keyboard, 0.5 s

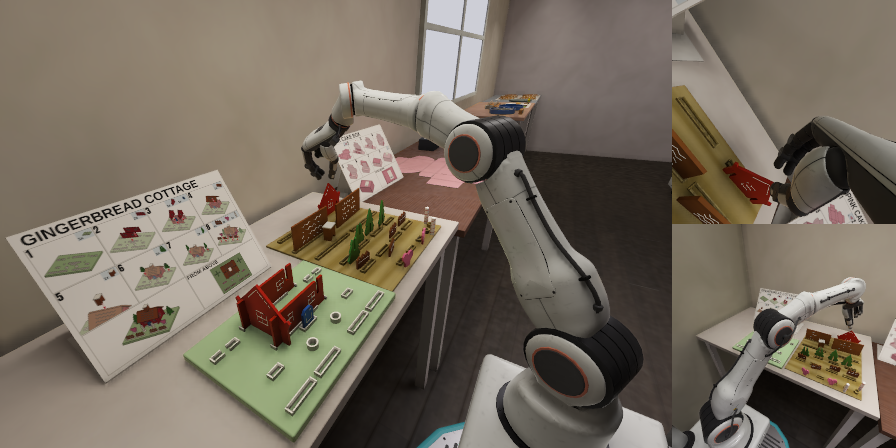R -52 317 1004, 14 93 35, -90 -3 44, 22, tips 21 45 177, 33 88 178, 9 88 178, -14 57 94, -31 56 85. Base. Camera 482, -2 46 89, 100 5 0

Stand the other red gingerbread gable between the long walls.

> d4 f9 w20 i1 e3 x1
